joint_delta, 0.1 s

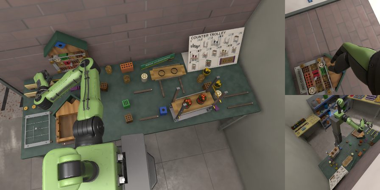R joints -17 79 125 -112 67, 354 -568 382, -24 -71 -66, 60 -64 47, 3, tips 15 34 125, 16 60 125, 6 44 74, -10 40 66. Torso joints 805. Base. Camera -134 33 1381, -4 -38 -92, -99 12 -1

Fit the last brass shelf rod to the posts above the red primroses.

R497502501498504501t500500500i500501500m500500500r500500500 B529500497
